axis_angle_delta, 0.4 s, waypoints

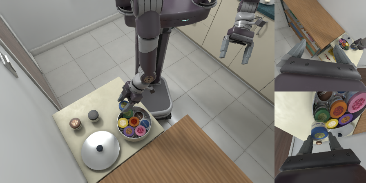R 455 -281 126, 13 -50 -86, 97 25 -1, 52. L 405 216 317, 76 -37 -53, -32 -93 18, 94. Base. Camera 846 -286 889, -51 9 -86, 16 99 1

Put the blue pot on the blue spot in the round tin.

right position: 7.1 9.4 -1.2; rotation: 0.15 -0.07 -0.99 2.3; gripper: 4.3
left position: 0.0 0.0 0.0; rotation: -0.35 -0.76 -0.55 0.1
base: 0.0 0.0 0.0
